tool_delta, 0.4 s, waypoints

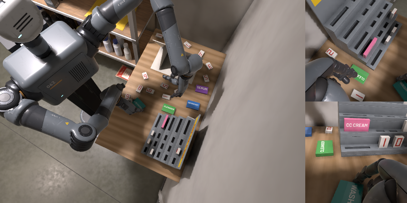R -99 1132 341, 37 87 33, 60 5 -80, 51, tips 17 0 124, 28 92 126, 6 44 73, -13 40 65. L 90 910 382, -59 74 31, -44 -62 65, 96, tips 17 13 122, 29 -106 123, 6 -107 125, -18 -107 121. Base. Camera 1145, 0 95 31, 100 0 0

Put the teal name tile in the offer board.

R509501482500501500484t501518501i498484500m500500496r500500496 L499500501501501500500 B500500500
